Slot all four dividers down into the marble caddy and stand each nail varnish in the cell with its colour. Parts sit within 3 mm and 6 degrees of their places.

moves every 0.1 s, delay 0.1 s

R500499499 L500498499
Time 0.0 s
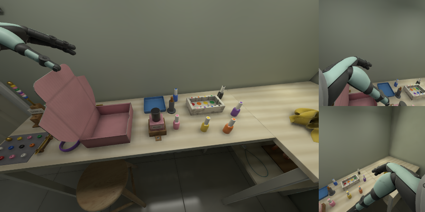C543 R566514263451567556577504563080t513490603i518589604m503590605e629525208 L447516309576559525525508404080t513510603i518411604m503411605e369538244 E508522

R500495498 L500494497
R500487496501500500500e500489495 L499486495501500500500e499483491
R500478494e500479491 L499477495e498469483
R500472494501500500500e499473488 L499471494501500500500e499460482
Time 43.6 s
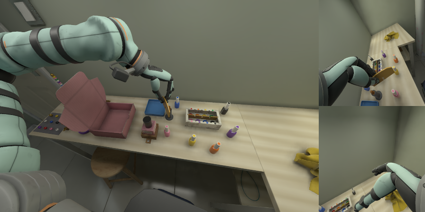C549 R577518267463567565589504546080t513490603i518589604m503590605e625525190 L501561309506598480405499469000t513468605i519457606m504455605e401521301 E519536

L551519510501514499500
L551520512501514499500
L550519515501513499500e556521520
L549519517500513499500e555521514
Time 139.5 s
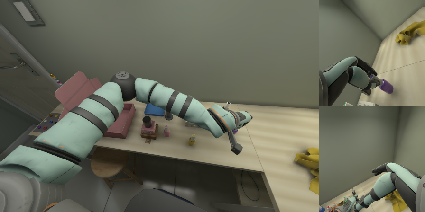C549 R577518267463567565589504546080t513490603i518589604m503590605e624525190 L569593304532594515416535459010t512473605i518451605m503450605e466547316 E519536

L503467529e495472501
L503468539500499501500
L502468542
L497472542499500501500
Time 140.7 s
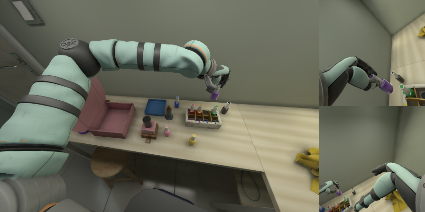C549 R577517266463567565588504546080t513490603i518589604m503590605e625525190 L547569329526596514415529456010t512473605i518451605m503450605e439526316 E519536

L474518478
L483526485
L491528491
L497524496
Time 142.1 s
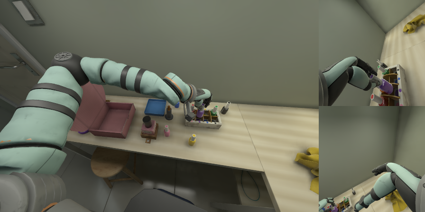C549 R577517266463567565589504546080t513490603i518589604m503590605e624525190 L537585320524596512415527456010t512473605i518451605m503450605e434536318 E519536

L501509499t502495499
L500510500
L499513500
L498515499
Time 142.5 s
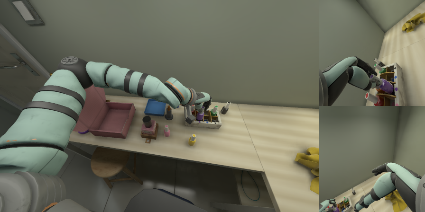C549 R577517266463567565589504546080t513490603i518589604m503590605e624525190 L538591320524596511415526455010t513473605i518451605m503450605e435540319 E519536

L499513499
L499509499
L499504499
hold
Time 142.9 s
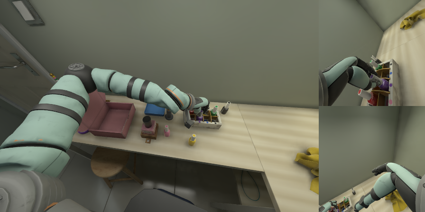C549 R577517266463567565588504546080t513490603i518589604m503590605e624525190 L538596320524596511415527455010t513473605i518451605m503450605e435544319 E519536

hold
Lt500496499i500502500
Lt500499500i500501500m500501500
Lt500501500i500499500m500499500
Lt500501500m500498500
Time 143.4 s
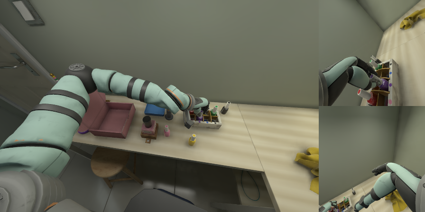C549 R577517266463567565588504546080t513490603i518589604m503590605e624525190 L538596320524596511415527455011t513474605i518450606m503450605e435544319 E519536

Lt500502500i500498500m500498500
Lt500503500i500497500m500497500
Lt500504500i500496500m500496500
Lm500497500
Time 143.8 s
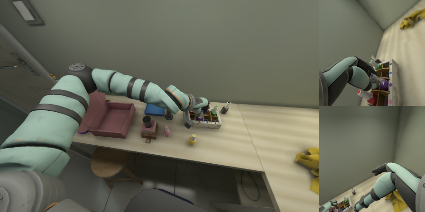C549 R577517266463567565588504546080t513490603i518589604m503590605e624525190 L538596320524596511415527455017t513477605i518447606m503446605e435544319 E519536

Li500497500
Lt500500499
hold
Lt500499500
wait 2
L499490499
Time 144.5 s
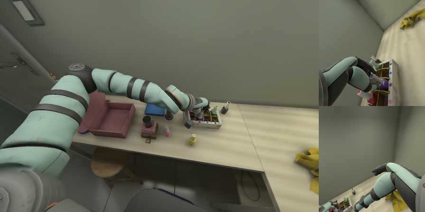C549 R577517266463567565588504546080t513490603i518589604m503590605e624525190 L538596320524596511415527455020t513477605i518444606m503445605e435544319 E519536

L499479499e499483499
L498470499e499475497
L498464499
L498456500500499500500
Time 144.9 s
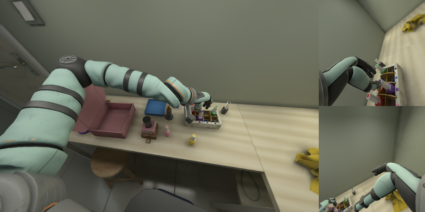C549 R577518267463567565589504546080t513490603i518589604m503590605e625525190 L537584321524596511415527455020t513477605i518444606m503445605e434535318 E519536

L496450501500498499500
L490449503500495499500
L483454505501491499500
L477466508501487499500
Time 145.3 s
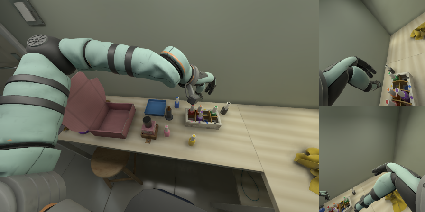C549 R577518267463567565588504546080t513490603i518589604m503590605e625525190 L533563322525596513419528449020t513477605i518444606m503445605e430521314 E519536

L471479510501485499500e482484489
L465488513502483499500
L461493515502482499500
L456494517502483499500
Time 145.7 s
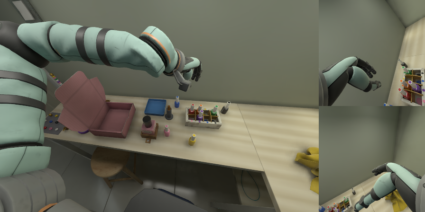C549 R577517266463567565588504546080t513490603i518589604m503590605e624525190 L519557328522595521435531431020t513477605i518444606m503445605e419515308 E519536

L452494518502484499500
L450494519502486500500
L451494519501488500500
L452494519501491500500
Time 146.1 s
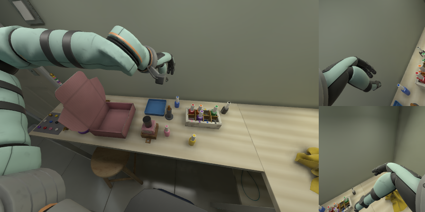C549 R577517266463567565588504546080t513490603i518589604m503590605e625525190 L498554337519594528451534419020t513477605i518444606m503445605e403517300 E519536

L455496518501494501500e468505477
L461505515501496501500e475506480
L469515512e481509485
L478529509500499500500e488511492
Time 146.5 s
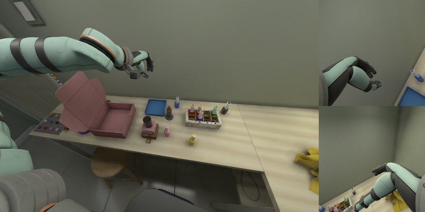C549 R577517267463567565588504546080t513490603i518589604m503590605e625525191 L481558344516594530456534417020t513477605i518444606m503445605e391520291 E519536

L485538506500499500500
L492537502
L497531500
L500521499
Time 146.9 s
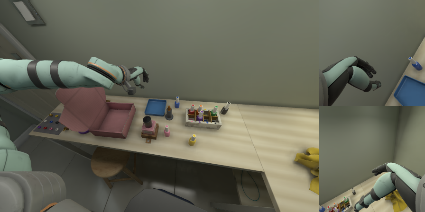C549 R577517267463567565588504546080t513490603i518589604m503590605e625525190 L477574346516594530457534416020t513477605i518444606m503445605e389525291 E519536

L500513498
L499506498
hold
hold
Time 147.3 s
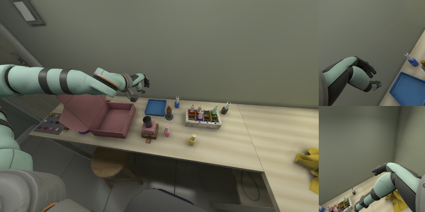C549 R577517267463567565589504546080t513490603i518589604m503590605e625525190 L477578346516594530457534416020t513477605i518444606m503445605e389527292 E519536

L500498500
hold
R499500499500500501500
R497502501499499504500
R494506503498498509500
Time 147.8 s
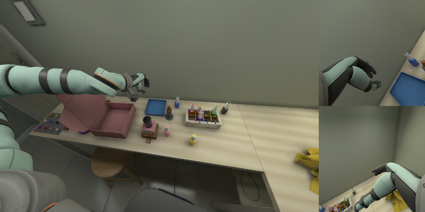C549 R577518267462566564588505547080t513490603i518589604m503590605e625525191 L477578346516594530457534416020t513477605i518444606m503445605e389527292 E519536

R490509505496498513500
R486512506494497518500e503505508
R481514507493496523500e506510513
R476516508490496527500e506510515
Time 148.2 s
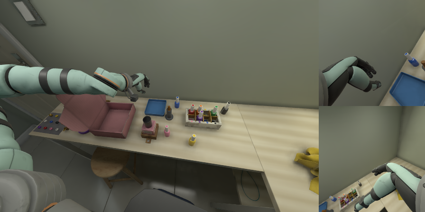C549 R571523270445560558582529549080t513490603i518589604m503590605e627528194 L477578346516594530457534416020t513477605i518444606m503445605e390527293 E519536

R471516507487497531500e505508516
R466514505483498536500e505509518
R461512503479499539500e503507522
R458510502474500541500e503507524
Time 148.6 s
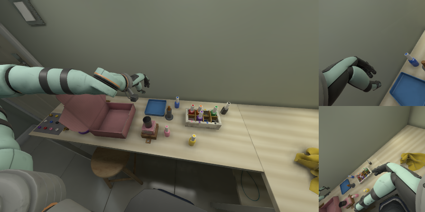C549 R557529272418536544554575539080t513490603i518589604m503590605e628531202 L477578346516594530457534416020t513477605i518444606m503445605e389527292 E519536

R456506501468502542500e502505527
R456503501461505541500e501503530
R456502501455507539500e498500532
R458501502450510536500e495497531
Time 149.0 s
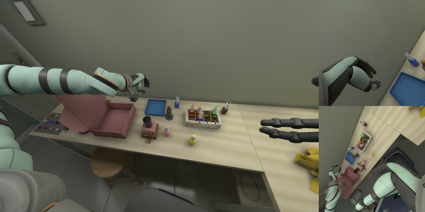C549 R537531273408502540497599488080t513490603i518589604m503590605e628531214 L477578346516594530457534416020t513477605i518444606m503445605e389527292 E519536

R461502505444513532500e493493531
R465505509441515527500e491490531 Le501498501
R469510512439517522500e489487529 Le501498501
R473518515438520517500e488484526
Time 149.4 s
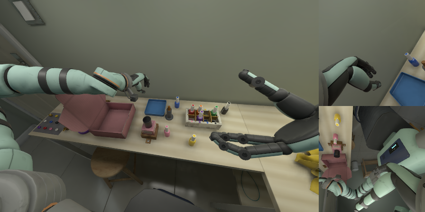C549 R521534277419505558451547427080t513490603i518589604m503590605e624527228 L477578346516594530457534416020t513477605i518444606m503445605e390526292 E519536

R479524518438523512500e487482523
R485530519441525507500e484481522
R492535519444527504500e485481518
R500537518449529502500e484478513
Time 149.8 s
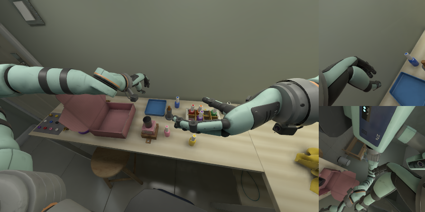C549 R513545284434545561426477437080t513490603i518589604m503590605e620521235 L477578346516594530457534416020t513477605i518444606m503445605e390526292 E519536

R507538517455530499500e484477510
R512537515461530497500
R516533512467529497500
R519529509473527497500
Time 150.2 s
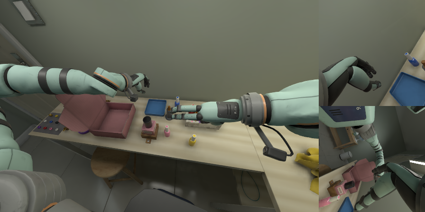C549 R517565292460584536412454509080t513490603i518589604m503590605e612510240 L477578346516594530457534416020t513477605i518444606m503445605e390526292 E519536

R519523507479523497500
R516517505484518497500
R512512503489513497500
R507506501494508498500
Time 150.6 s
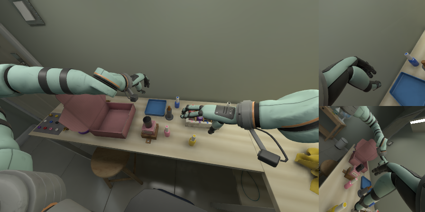C549 R525576295472594519420466549080t513490603i518589604m503590605e608505241 L477578346516594530457534416020t513477605i518444606m503445605e390526292 E519536

R503501499
hold
hold
hold
hold
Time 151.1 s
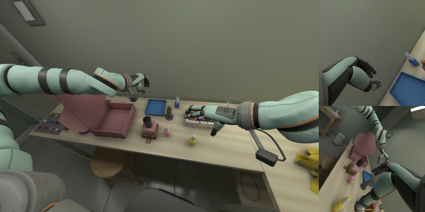C549 R526577295474595517422469554080t513490603i518589604m503590605e608504241 L477578346516594530457534416020t513477605i518444606m503445605e390526292 E519536

hold
R500497498
hold
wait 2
R500509499t500505501i500495501m500495500
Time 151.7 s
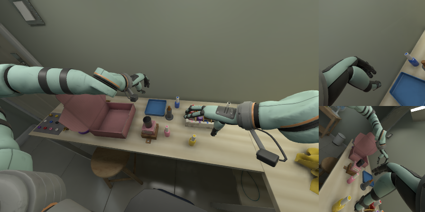C549 R526577295474595517422469554080t513490603i518589604m503590605e608504240 L477578346516594530457534416020t513477605i518444606m503445605e390526292 E519536

R500521499500501500500t500510501i500490501m500489500
R501527499t500511501i500488501m500488500
R501527498t500512500i500489500m500488500
R501521498t500511500i500489500m500488500
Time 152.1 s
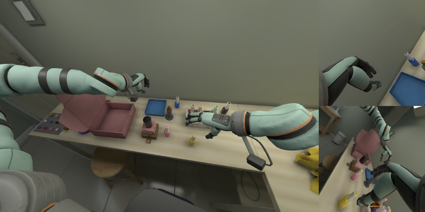C549 R526586295474595517422469554065t513500605i518577606m503578605e611513244 L477578346516594530457534416020t513477605i518444606m503445605e390526292 E519536

R500513498t500511500i500489500m500488500 L500498498
R500506499t500512500i500489500m500488500
Rt500511500i500488500m500488500
Rt500510500i500494500m500495500
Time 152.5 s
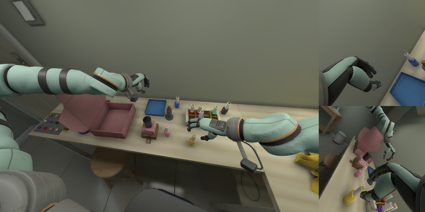C549 R526592295474595518422469554034t513515605i518562606m504562605e613521247 L477578345516594530457534416020t513477605i518444606m503445605e390526292 E519536

Rt500503500i500494500m500495500
Rt500503500m500496500
Rt500503499i500496499m500498499
Rt500502500i500499500m500498500
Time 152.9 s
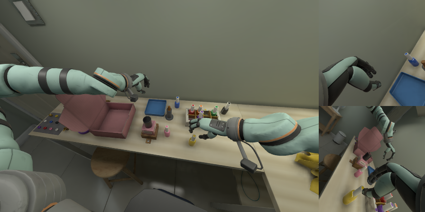C549 R526592295474595518422469554022t513521604i518555605m504556605e613521247 L477578345516594530457534416020t513477605i518444606m503445605e390526292 E519536

Rt500506499i500496499m500498500
Rt501513497i500491498m500495499
Rt500501500i500501500m499500500
Rt500496501m500502500
hold
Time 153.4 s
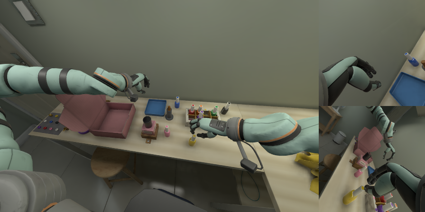C549 R526592295474595518422469554013t513528603i518552605m503554605e613521247 L477578345516594530457534416020t513477605i518444606m503445605e390526292 E519536

hold
R499505498
R499512498
R499514499
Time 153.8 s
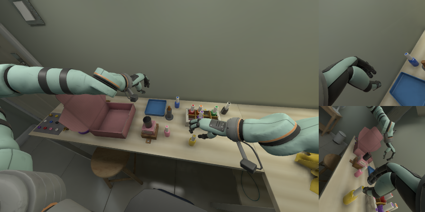C549 R526594295474595517422469554020t513523605i518556605m504556605e614524248 L477578345516594530457534416020t513477605i518444606m503445605e390526292 E519536

R500514499
R500511498
R500507498
R500503499
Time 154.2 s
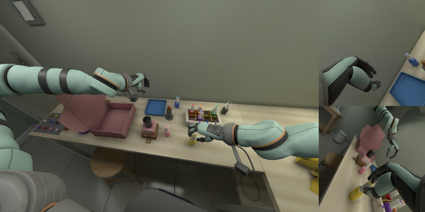C549 R526600294474595517422469554020t513523605i518556605m504556605e615530249 L477578345516594530457534416020t513477605i518444606m503445605e389526292 E519536

R500500499
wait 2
Rt500506500i500495500m500496500
hold
Ri500495500m500495500
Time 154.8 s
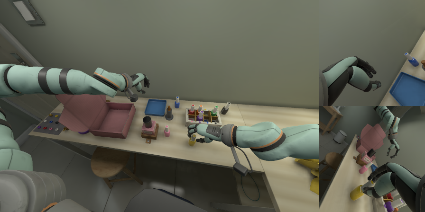C549 R526600295474595518422469554019t513524605i518555605m504555605e615531249 L477578345516594530457534416020t513477605i518444606m503445605e390526292 E519536

Rt500505500i500495500m500495500
Rt500500499i500499500m500495500
Rt500503499i500498499m500500499
Rt500505498i500497499
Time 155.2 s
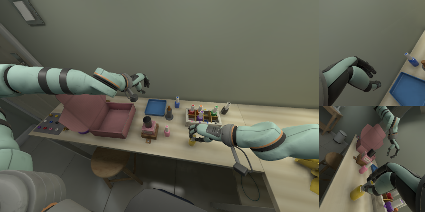C549 R526600295474595518422469554011t513527605i518551606m503550606e615531249 L477578345516594530457534416020t513477605i518444606m503445605e390526292 E519536

Rt500507498m500500499
R500493499t500506499
R500484499t500505499m500498500
R501474501500502499500
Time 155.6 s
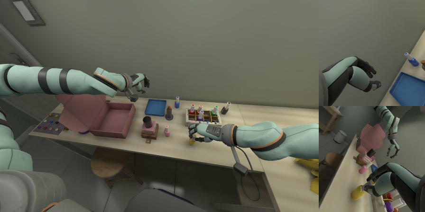C549 R526599295474595518422469554010t513528604i518551606m503552605e615530249 L477578345516594530457534416020t513477605i518444606m503445605e389526292 E519536

R504464506500505499500
R509460513500510499500e491459487
R514461520500515499500e487460487
R517463525499518499500e484463489
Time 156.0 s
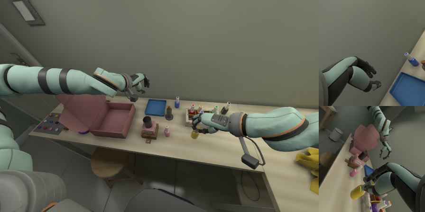C549 R529584299478595520428470563010t513528604i518550606m503552605e610510243 L477578345516594530457534416020t513477605i518444606m503445605e390526292 E519536

R517465526499519499500
R517470526499520499500
R517479526499520498500
R518488526499519498500
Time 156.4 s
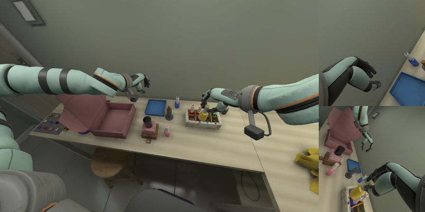C549 R537570312485596523449473582010t513528604i518550606m503552605e604498240 L477578346516594530457534416020t513477605i518444606m503445605e390526292 E519536

R518495526499519499500
R517504525499518499500e488501516
R515516522499517499500e490508521
R512525517499513499500
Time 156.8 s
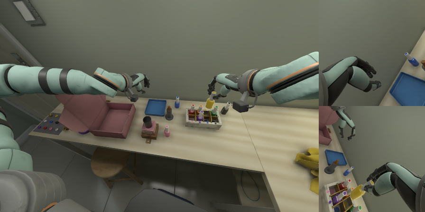C549 R544570323494597524473475593010t513528604i518550606m503552605e599498246 L477578345516594530457534416020t513477605i518444606m503445605e390526292 E519536

R507530510499508500500
R503527503500504500500
R501519500t501504499
R501510498
